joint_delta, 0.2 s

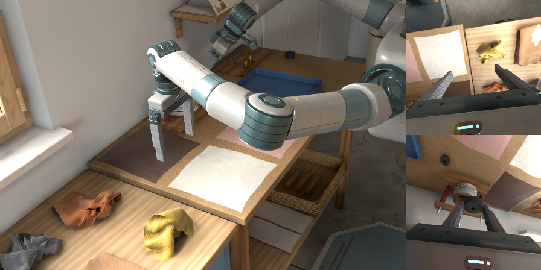R joints 111 6 -101 91 -103 71 -103, 705 103 214, 56 11 -82, -20 98 0, 57. L joints 138 69 -126 96 107 -97 23, 529 533 227, 0 0 -100, 0 100 0, 128. Torso joints 600. Base. Camera -192 1446 990, 48 -69 -54, -85 -53 -7

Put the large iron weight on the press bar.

R532497529419555519409490 B500500500
